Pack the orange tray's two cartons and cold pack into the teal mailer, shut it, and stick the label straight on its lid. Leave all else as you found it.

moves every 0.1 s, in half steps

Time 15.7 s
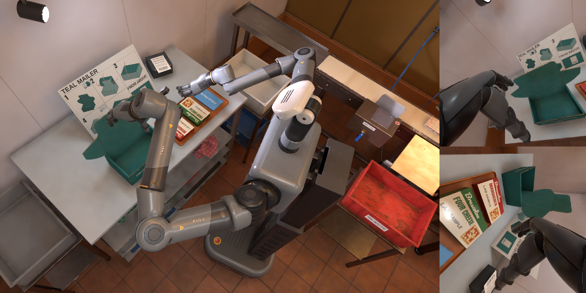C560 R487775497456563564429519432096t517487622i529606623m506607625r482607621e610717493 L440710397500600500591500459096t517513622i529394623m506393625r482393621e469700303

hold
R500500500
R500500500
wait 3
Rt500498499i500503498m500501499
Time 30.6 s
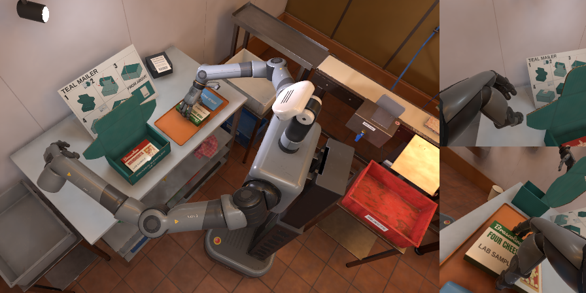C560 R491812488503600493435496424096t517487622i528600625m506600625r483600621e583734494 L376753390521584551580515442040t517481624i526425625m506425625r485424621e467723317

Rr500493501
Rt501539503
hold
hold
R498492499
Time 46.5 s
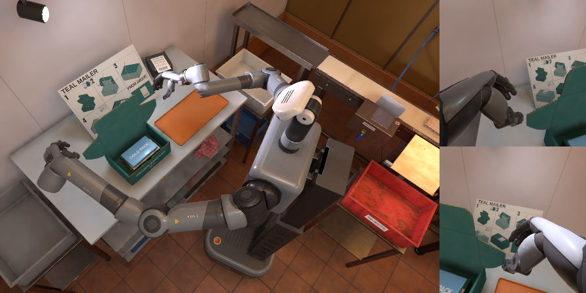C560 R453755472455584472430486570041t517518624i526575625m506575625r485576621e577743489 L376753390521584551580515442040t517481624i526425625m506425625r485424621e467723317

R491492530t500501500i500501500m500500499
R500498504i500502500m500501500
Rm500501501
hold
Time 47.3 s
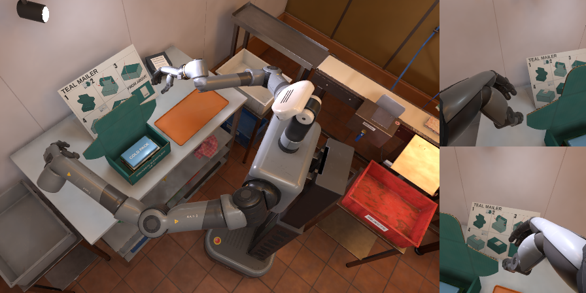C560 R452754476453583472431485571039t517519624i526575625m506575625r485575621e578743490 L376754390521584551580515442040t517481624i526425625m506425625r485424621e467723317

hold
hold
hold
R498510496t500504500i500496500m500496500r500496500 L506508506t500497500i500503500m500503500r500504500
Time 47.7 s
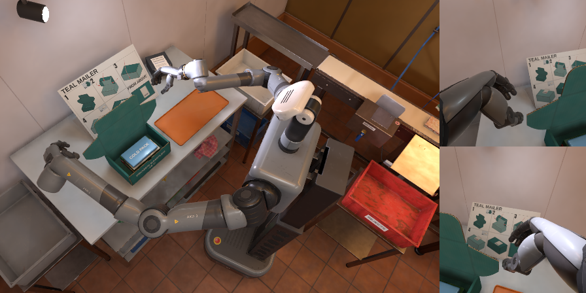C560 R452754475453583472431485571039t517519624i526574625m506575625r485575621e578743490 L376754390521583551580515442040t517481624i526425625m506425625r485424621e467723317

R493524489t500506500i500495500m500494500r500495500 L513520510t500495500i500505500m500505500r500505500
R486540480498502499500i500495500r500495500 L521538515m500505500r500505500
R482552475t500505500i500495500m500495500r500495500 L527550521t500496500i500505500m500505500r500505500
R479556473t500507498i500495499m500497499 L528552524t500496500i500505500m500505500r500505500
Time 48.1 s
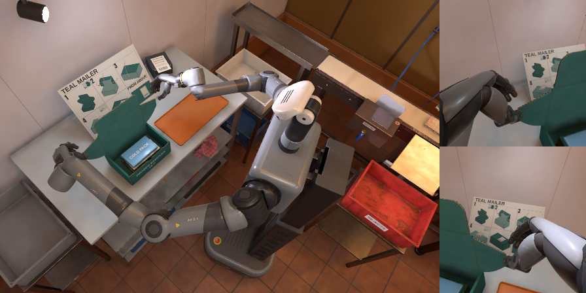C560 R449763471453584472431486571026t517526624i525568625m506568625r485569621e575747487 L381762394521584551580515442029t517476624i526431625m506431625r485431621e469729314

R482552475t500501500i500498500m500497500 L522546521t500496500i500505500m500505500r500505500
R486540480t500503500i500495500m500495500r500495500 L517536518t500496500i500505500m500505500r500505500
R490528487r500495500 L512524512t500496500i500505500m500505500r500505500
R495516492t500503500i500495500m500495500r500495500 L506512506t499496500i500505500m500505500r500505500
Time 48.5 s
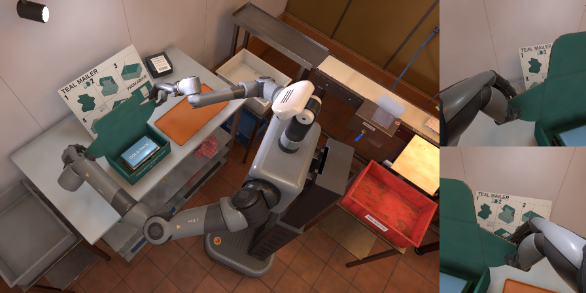C560 R446771467453584472431486571018t517529623i525563625m506563625r486564621e573753483 L384769397522584551580515442018t517472624i525437625m506438625r486437621e471733313

Rt500504500i500495500m500494500r500495500 Lt499495500i500505500m500505500r500505500
R500500500i500495500r500495500 Lt500495500i499505500m500505500r500505500
Rt500504500i500495500m500494500r500495500 Lt500495500i499505500m500505500r500506500
Rt500504500i500495500m500494500r500495500 Lt500495500i499506500m500505500r500506500
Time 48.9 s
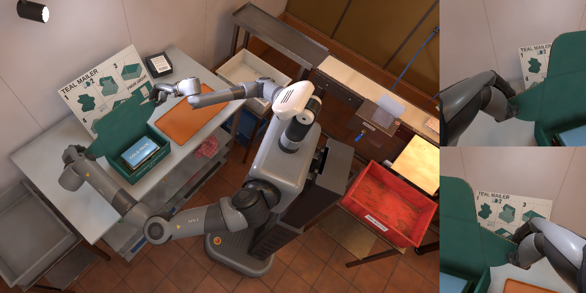C560 R446772467453583472431485571007t517533623i524557625m506557625r486558621e572753482 L384769397521584551580515442006t517466624i524443625m506444625r487444621e471733314

Rt500504500i500495500m500494500r500495500 Lt500495500i499506500m500505500r501506500
R500498500t500504500i499495500r500494500 Lt500495500i500505500m500504500
Rt500504500 Lt500499499i500502499m500501499r500503500
R502498501t500506498i500496498m500497498r500495500 L501500498t502486494i499508496m500504497r500504500
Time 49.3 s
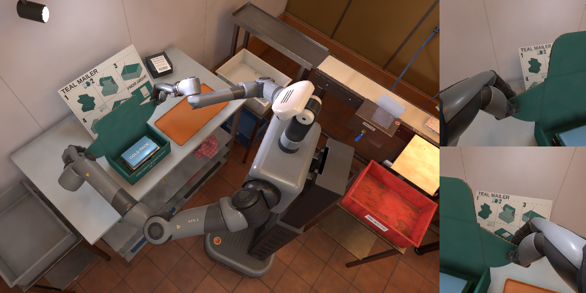C560 R446771467453583472431485571000t517536624i524553625m506553625r487552621e572753483 L384769397521583551580515442001t517464624i524447625m506447625r487449621e471733314

Rt502519492i499489495m500493496r500495500 Lt504473487i499515492m500507495
Rt504531485i499482491m500489494 Lt505464482i498520490m500510495
Rt505533483i498481490m500488494 Lt505467483
Ri498480490 Lm500511495
Rt505532483m500487493 Li498521489m500512494
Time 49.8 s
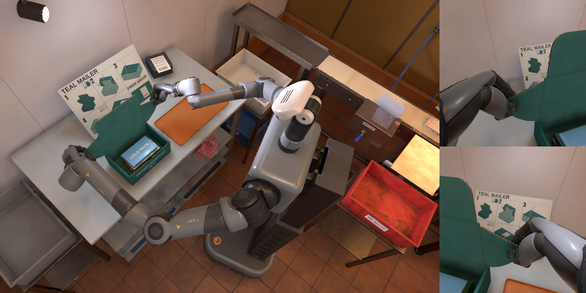C560 R446772467453583472431486571000t517539622i524552624m506552625r487547621e572753483 L384770397522583551580515442000t516460622i524447625m506446625r487452621e471734314

R503496499500502500500 L499498497500498500500
R505496496498506499500i498479490e499498502 L503498495498494499500
R510498492497512498500 L508498491498490496500
R514498485496520495500 L516498486497480493500e508498456
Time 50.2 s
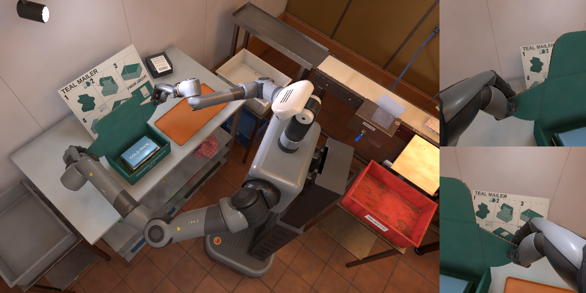C560 R447772466452584474436488576000t517539622i524552625m506552625r487547621e572753482 L385770397520584551584512447000t516460623i524447624m506446625r487452621e471734311

R519500477493528493500 L525500482496470491500
R522498469487536494500 L533500480494464487500
R521500466483542494500 L538500484496460483500
R517500461481544493500e464524464 L541502490498456480500
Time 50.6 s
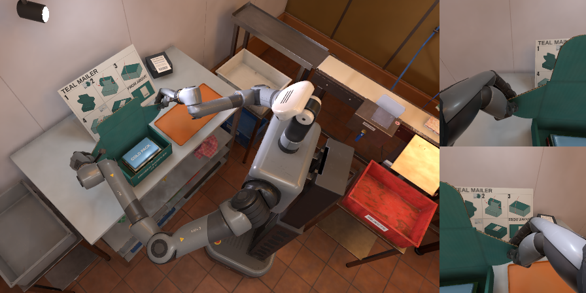C560 R451771460449584479460498592000t516539622i524551624m506553625r487547621e568759476 L392770392513584552596502472000t516460622i524448624m506446625r487452621e475734299

R513502456477546495500 L544504497500454477500
R507504455477546500500 L547504503503452476500
R503506453476546501500 L547506508505452477500
R496508453476546501500 L544508513509454477500
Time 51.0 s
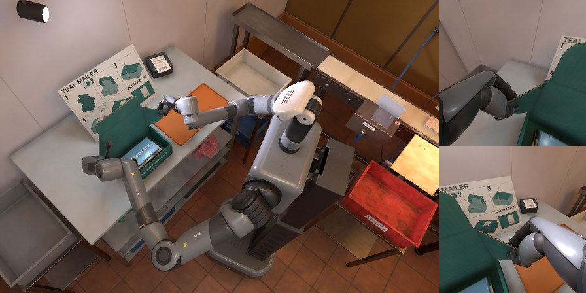C560 R453771452443581485494515599000t516538623i524551624m506552625r487547621e560765466 L400770391506581558599486508000t516460623i524447624m506447624r487453621e478737294

R491508454475546506500e454518441 L543508517512454477500
R488510455476546509500 L542510519515454476500
R484510457477546511500t507534483i498481490 L540510522516456477500
R481510458477544514500 L540510527518458478500
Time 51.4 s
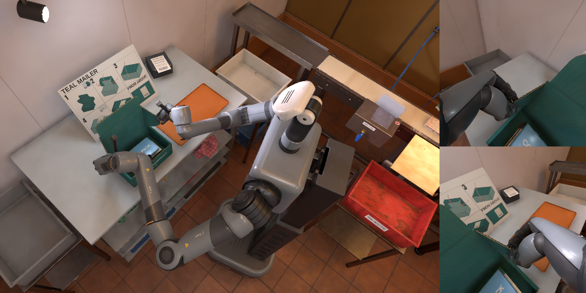C560 R452772444434575496528530591000t516537623i524551624m506554625r487547621e551769453 L408770394495575566587471540000t516461623i524447624m506445624r487453621e481743296

R480512460481538519500 L537512527520462482500e510530518
R485518463489528521500 L534518521524472491500
R492524467499518525500 L533524515525482501500
R501530472507508528500m500482492e528516496 L531530507527494510500i498521490m500516493
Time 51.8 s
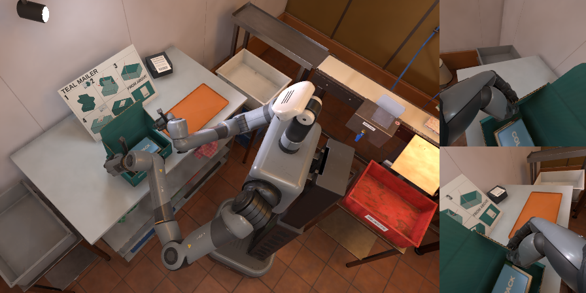C560 R451775438425565512543535583000t516537623i524552625m506556626r487547621e549771444 L414773395478565573577465554001t516462623i524446625m506443625r487452621e485750297

R506534475513498529500e540518511 L528536501527502517500
R511538479515490528500e551520517 L522540495527510521500
R515540483519484526500e561524512 L520542491526516523500
R515542488523480524500e568526504 L515542491523520524500
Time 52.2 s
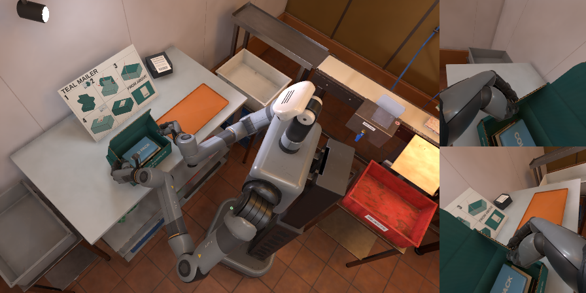C560 R455781435414548520535526590000t516538623i524553625m506556626r487547621e558775445 L417779392469548582585475547000t516462623i524446625m506443625r487452621e497758289

R513538490521480520500e564524499 L511540493518520520500
R504524493510484511500t508533483m500481490e541514502 L509526501513516510500t507467484m500516492
R497512493 L504516505
R493508496496492502500 L501510506503508495500
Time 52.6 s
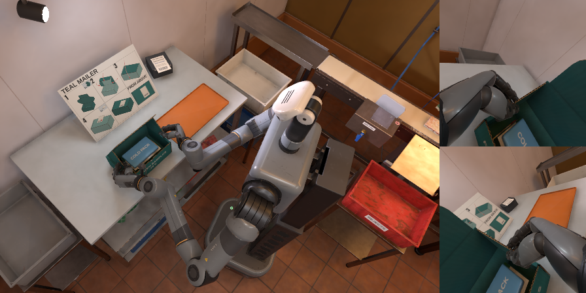C560 R457784435411541520529520594000t517537623i524553625m506556626r487547621e565778445 L418782390469540586589481541001t517462623i524446625m506444625r487452621e505763286

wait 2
R495506497t506531486i498481491m500484492 Lt506469486i498520491m500514494
Rt505524490i499485493m500486493 Lt504479492i499514494m500510496
Rt505519493i499488495m500487494 Lt501493498i500505499m500503499
Rt505516495i499490496m500488494 Lt500500499i500499500m500499500
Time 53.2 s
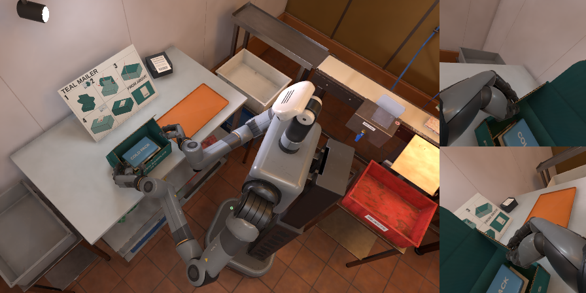C560 R457784435411540520529520594001t517537623i524553625m506555626r487547621e565778445 L418782390469540586589480541002t517463623i524446625m506443625r487452621e505763286

Rt504513496i499492497m500489495 Lt500500499i500499500r500498500
Rt504512496i499493497 Lt500500499i500498500m500498500r500497500
Rt503511497i499494498m500490495 Lt500501500m500497500r500496500
Lt500503500i500495499m500494500r499494500
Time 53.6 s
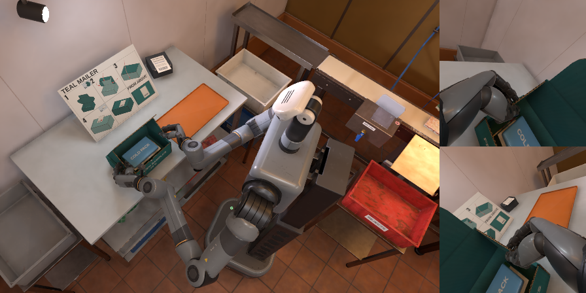C560 R457784435410540518528520594002t518535623i524553625m506555626r487547621e566778445 L419782391472540587590479539008t517466623i524442626m506441625r487449621e505762285

Rt503510498i500495499 Lt500505501i501494499r499492500
Rm500491496 Li501494499r499492499
R495506497i500496498 L497502501t500501500i500496499m500500499r499492500
Rt502510497 L498502499t500502500i500496500m500498500r499492500
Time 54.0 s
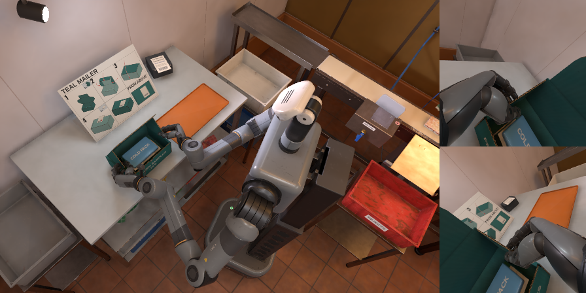C560 R457784435410540518528521594004t518534624i524553625m506555626r487547621e566778445 L419783391473540587590478538017t517470624i525436624m506437625r486440620e505762286

L505500491t500507500i501493500m500492499r499490500
L513496482t500503500i500498501m500496500r500495500
R496506495 L522488469499502502500t500507500i500495500m500493500r499493500
Rt502510498i500496499 L520478456492506505500t500510500i501491500m500490500r499490500
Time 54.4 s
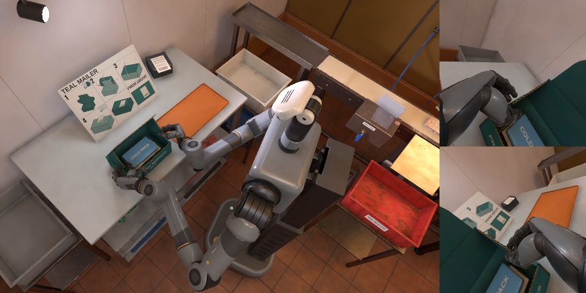C560 R457784435410540518527521594004t518534624i524553625m506555626r487547621e566778445 L421781387473540587590479538027t517475623i526431625m506431624r485431621e507761281

L483458447477520511500t500516500i501485500m500485500r499487500e469410436
L439436446461536518500t500514500i501487500m500488500r499487500
R494506499 L418418469451542522500
L419408497450542523500m500497500
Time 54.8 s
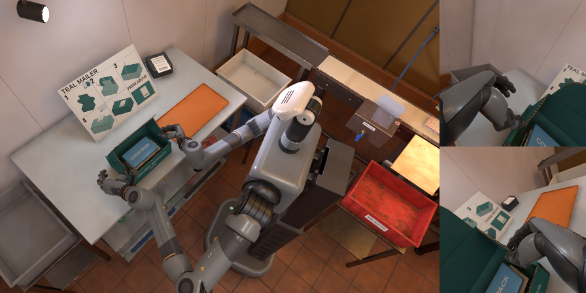C560 R456784434410540517527521594004t518533624i524554625m506555626r487547621e566778445 L413769378486559579598498519058t517490624i527416625m506416625r484416621e495735271

L425396527451540522500t500501500e425390534
L432388550451540522500e430428556
L450398566453540523500
L467404573454540521500
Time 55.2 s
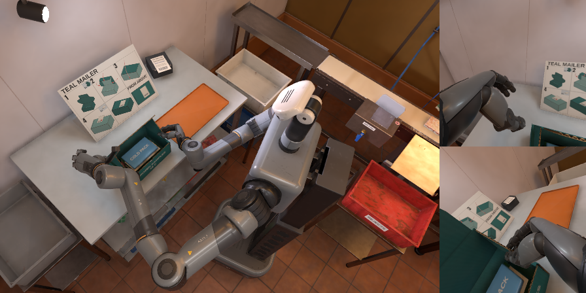C560 R456784434410540517527521594003t518534624i524553625m506555626r487547621e566777445 L399748386494582557598516486060t517492623i527415624m506415624r484415621e480716282

L503426584458536519500
L539448597462534519500
L563472600466528517500
L576486601472524515500e474486566
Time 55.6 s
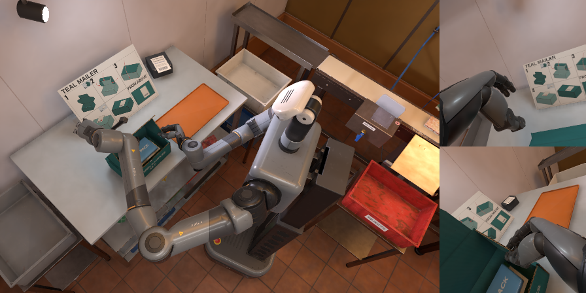C560 R456784434410540517527521594003t518534624i524553625m506555626r487547621e566777445 L405736405494594532588521456060t517492624i527415624m506415624r484415621e470710298

L584504596476522513500e476486565
L588514589478520510500
L591522584480518509500
Rt501510497i500497499 L588528575483514508500
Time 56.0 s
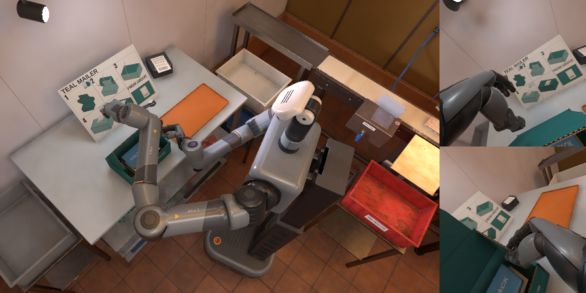C560 R456784434410540517527521594003t518534624i524553625m506555626r487547621e566778445 L424738424489598517578519440060t517492624i527415624m506415624r484415621e466709312

L578534545490510505500
L562534510493506503500
L548538483499504502500
L538544472502502501500e505514468
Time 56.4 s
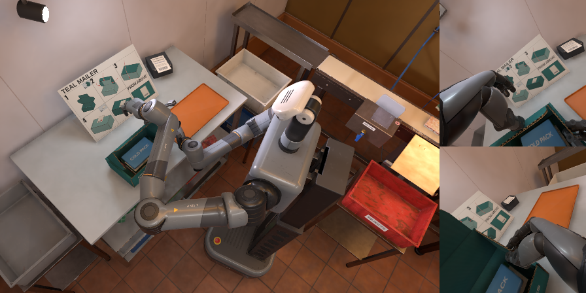C560 R456784434410540517527521594003t517534624i524553625m506554626r487547621e566778445 L438746429486598512574518435058t517490623i527415624m506415624r484415621e466712315

L529556471503500502500
L523564479504500505500t500505500
L509572489506500506500t500506500
L497572501506500506500t499507500
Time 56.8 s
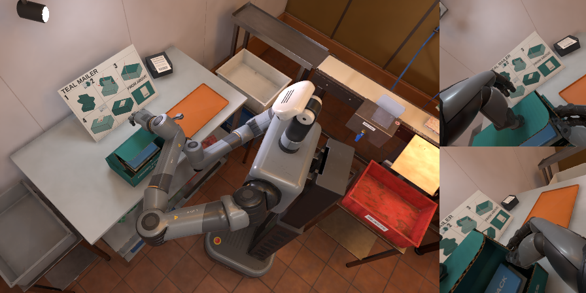C560 R456785434410540517527521594003t516534624i524553625m506554626r487547621e566778445 L443757425483597515573523436056t517487623i527415624m506415624r484415621e467718310

L487570510t499508500
L478562517500500500500
L483540513
L491518504
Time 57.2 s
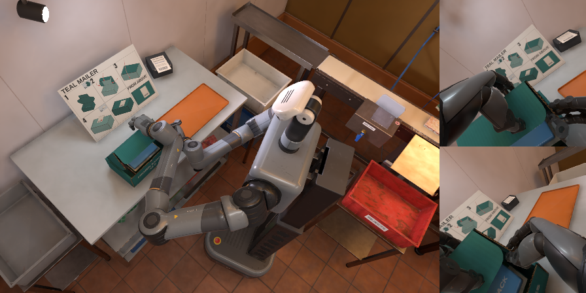C560 R456785434410540517527521594003t517534624i524553625m506554626r487547621e566778445 L440768428482597516573524436064t516495623i527415624m506415624r484415621e468725312

Lt501499501
L497504498
Rt503507498i500498499m500494497 Lt501497501
Rt501502500i500499500m500498499
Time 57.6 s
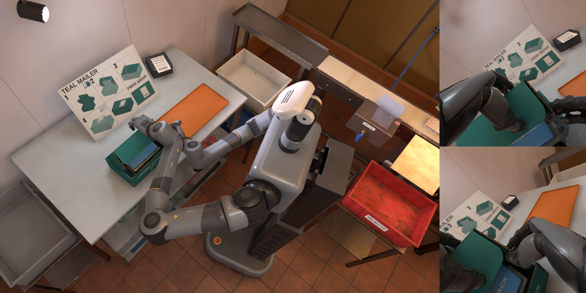C560 R456785434410540517527521594003t517534624i524553625m506555626r487547621e566778445 L440769427482597516573524436064t517495624i527415624m506415624r484415621e468725312

Rt500499500i500501500m500501500r500501500 Lt500496500
Rt500498500i500501500m500501500r500502500
Rt500498500i500502500m500502500r500503500 Lt500496500
Rt500498500i500502500m500502500r500503500
Rt500495500i501507500m500507499r499507500 Lt501496500
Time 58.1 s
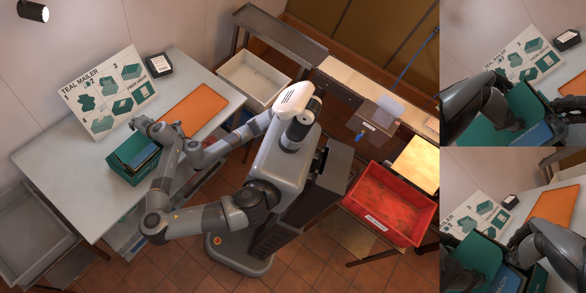C560 R456785434410540516526522594009t517532624i524556625m506558626r487550621e566778445 L440769427482597516573524436062t517493624i527415624m506415624r484415621e468725312

Rt500497500i501508500m500507499r499511500 L497502501500500500500t501496500
Rt500499500i501506500m500505499r499508499
Rt500502500m500501499r499508500 Lt500496499
R503500499t500501500i500502500m500501500r499506500
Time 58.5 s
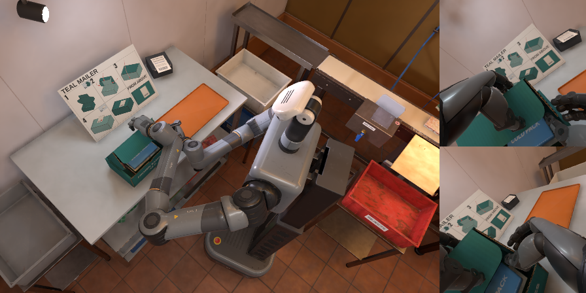C560 R456785434410540516526522594018t517529624i525563625m506564625r486560621e566778445 L440769427482597516573524436060t517491624i527415624m506415624r484415621e468725312

R509498494t500494500i501507500m500506500r499510500 Lt500497500
R519494488t500492500i501509500m500509500r499510500e519510484 L497504501
R535488484501498498500e540518469 L498506499
R550484491505496496500t500500499i500499500m500500499r500499500e560522464 L500512496498498499500
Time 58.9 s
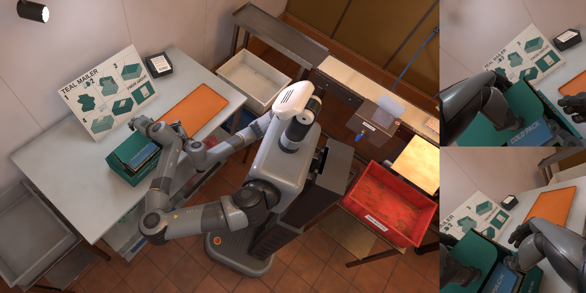C560 R461783432410541515525521594032t517523624i526571625m506571625r485571621e571780442 L440769427482597516573524436058t517490623i527415624m506415624r484415621e468725312

R555480536517486487500t500497500i500503500m500503500r500503500e579514494 L504524490498494496500t499500500
R551480581530476478500t500496500i500504500m500504500r500504500 L505538489499494497500
R539486597538468472500t500495500 L506544490501494503500e507520493
R523492589543462468500m500502500 L506544490505496508500t499500500e509522485
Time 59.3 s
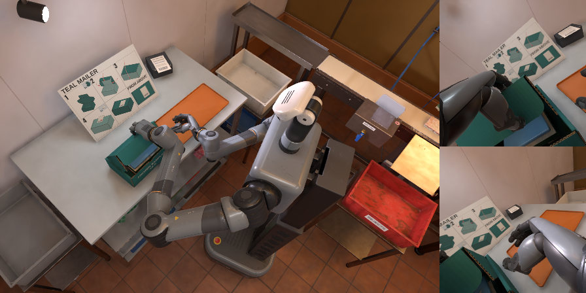C560 R472780445415552509511500599038t517520624i526574625m506575625r485575621e587779450 L441775425482597515576523439060t517491623i527414624m506414624r484415621e469728312

R514496584548460464500 L507542488510498513500m500501500
R511498577548460464500 L508540486513500517500i500502500
R506500579547466465500e532430590 L510538487512500515500
R497504585542474470500t500501500i500499500r500498500e516430578 L510534487509500512500t499498501i500502501
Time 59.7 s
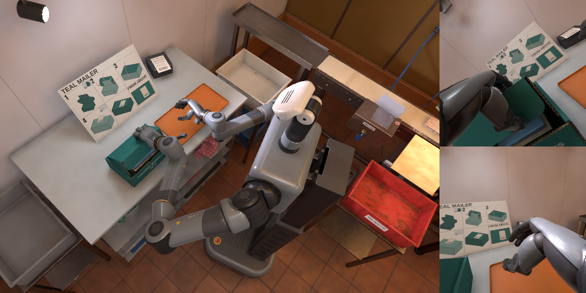C560 R475780463429570508477466591040t517519623i526575625m506575625r485575621e596766471 L443782423471593523573537442062t517493623i527414624m506414624r484415621e473735307

R485512597537484471500t500505499i500496499m500498499e502442558 L509530489505500508500m500502500
R475518606535492474500t500502500i500498500m500498500e488456542 L507526488500500500500i500503501
R467524611530502481500t500504500i500497500e473472528 L509518489494500491500t500493500i500504500m500502500r500504500
R463528618528510485500t501508499i500496499m500498500e459486517 L509512489490500487500t501491500
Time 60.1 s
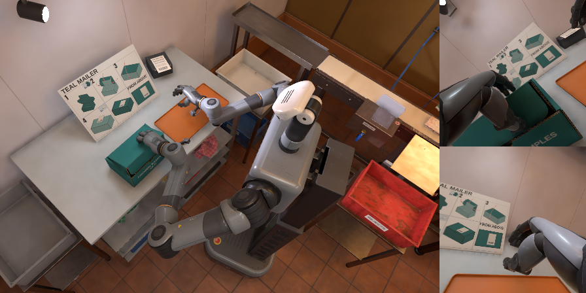C560 R471784486442578523463450578035t517522623i526572625m506573625r485573621e594755481 L445786421470592524572538442065t516494624i527413625m506413625r484415621e474738305

R458530622527514486500t500499500i500501500m500499500e447494510 L509508489485500482500t501492500
R455530623526516488500i500502500e440498503 L512508488484500481500t501494500i500505500m500504500r500501500
R456530621526516488500e433500499 L515508488487500483500t501496500r500501500
R457530619526516488500e424500493 L517512487490500487500t500497500i500505500r500501500
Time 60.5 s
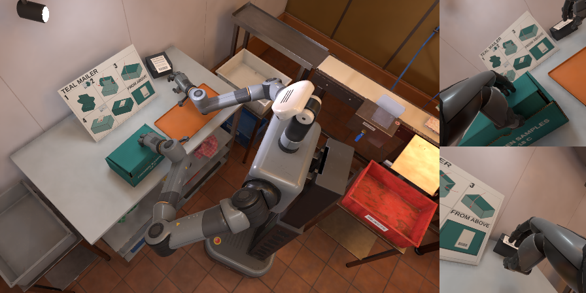C560 R462790514454577545465438570035t517522623i526573625m506572625r485573621e581754483 L448788419482597514576523439056t517487624i527416625m506413625r484418621e472734306

R456532621526516488500e414500487 L518516485492500490500t500504500i500499500m500502500r500497500
R457530612523514489500e408496481 L519522484m500502500
R473520568516508493500 L518528485m500502500
R489508526507504497500 L517526487m500503500
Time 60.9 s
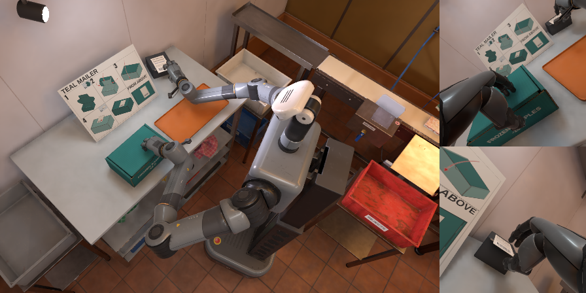C560 R454796537466571561466430563035t517521623i526573625m506572625r485573621e564753480 L452792415486598511577518438060t517490624i527415625m506413625r484416621e473735304

L513520490m500504500
L508506495
L501484498499500497500
L490462496498504496500t500499500i500502500m500504500r500503500
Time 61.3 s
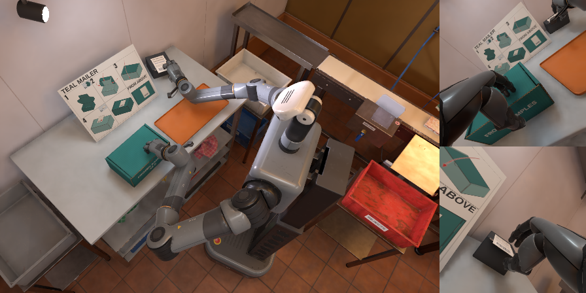C560 R454796538466571562466430562035t517521623i526573625m506572625r485573621e563754479 L454793414487599511577517438059t517491624i527415625m506416625r484415621e474735303

L457454485490518494500t500493500i499508500m500507500r501508500
L426458471482532487500t500490500i499511500m500511500r501512500
L408464462478538482500t500490500i499511500m500512500r501512500
L401466458477542481500t500490500i499506500m500505500r500505500
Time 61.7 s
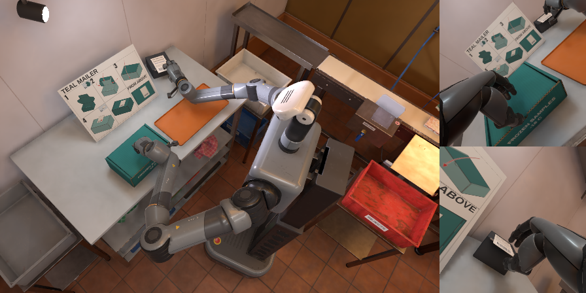C560 R454796538466571562466430562035t517521623i526573625m506572625r485573621e563754479 L441784408497600501563503423040t517483624i526425625m506427625r485427621e471720300

L399468459477544481500t500497500i499506500m500505500r500505500
L400470460477542481500t500496500
L405472460477542481500t500498499m500502499
L410472463478544482500t500490498i500505499m500503499
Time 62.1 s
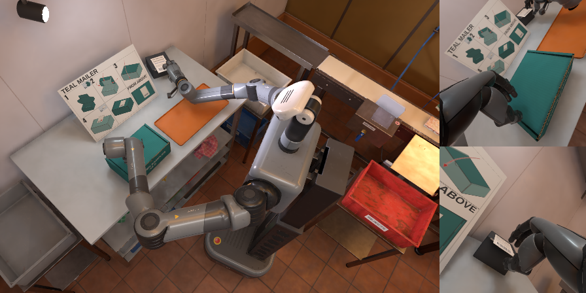C560 R454796538466571562466430562035t517521623i526573625m506572625r485573621e563754479 L419778398508598482535480408029t517477624i526431625m506431625r485431621e467708308

L436478475485534486500t500498500i500501500m500501500
L474492489493514493500m500500501
hold
Lt500501500
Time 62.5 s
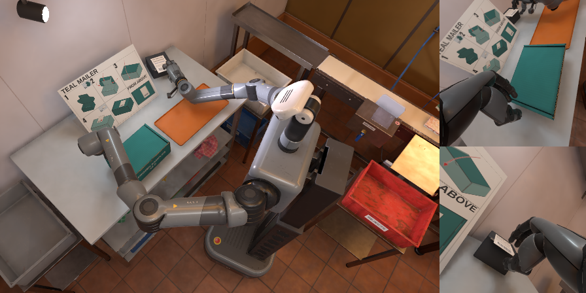C560 R454797538466571561466430563035t517521623i526573625m506572625r485573621e563754479 L410775395511596474519472406026t517475624i525432625m506432625r485431621e465709318

hold
hold
hold
R497500501 L498502499
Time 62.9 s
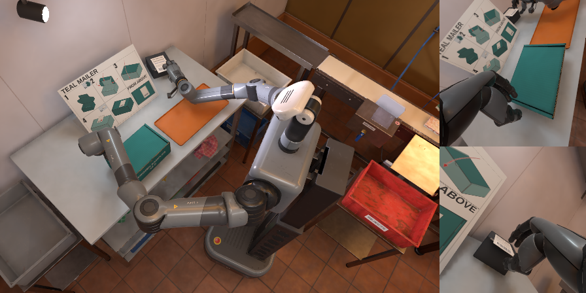C560 R454796538466571561466430562035t517521623i526573625m506572625r485573621e563754479 L411775395511596474519472406026t517475624i525432625m506432625r485431621e465708317

hold
R501500498
hold
hold
